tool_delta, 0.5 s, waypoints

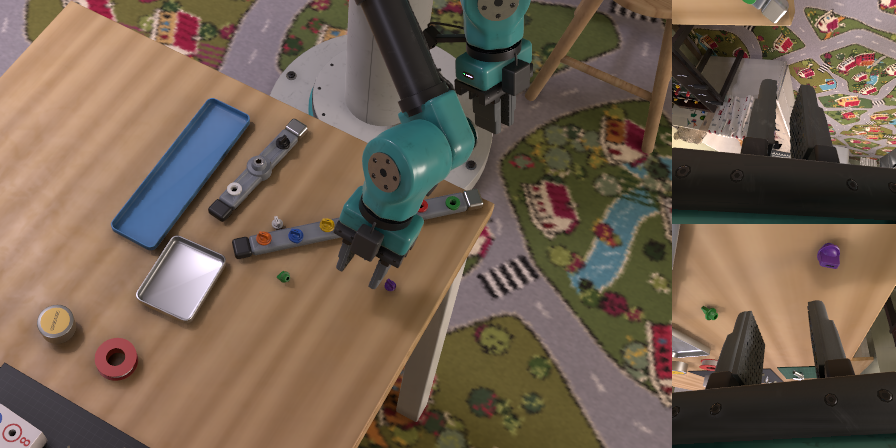R 63 1239 649, -23 94 -25, 86 8 -50, 38. L 237 1155 831, 12 92 -37, 74 16 65, 15. Camera 1301, 2 87 50, 100 -2 0

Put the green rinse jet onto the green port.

R481448505469509430501 L502444501467506405500
